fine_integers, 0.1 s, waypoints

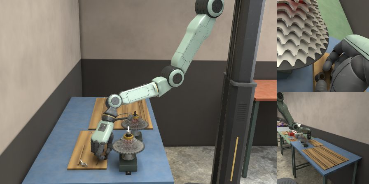R 549 396 18, 0 0 -100, 31 95 0, 12, tips 22 34 129, 24 78 131, 8 52 90, -13 49 80. Base. Camera 298 1452 678, 9 -95 -30, -99 -10 2
54892,39613,1819,4930,31000,4,1176,2232,3439,12907,2359,7822,13084,784,5227,8987,-1343,4862,8007,0,0,0

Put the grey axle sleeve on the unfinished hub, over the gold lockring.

54898,39536,955,4998,31007,-44,1228,2163,3389,12834,2372,7865,12994,804,5244,8893,-1335,4851,7918,-18,0,7
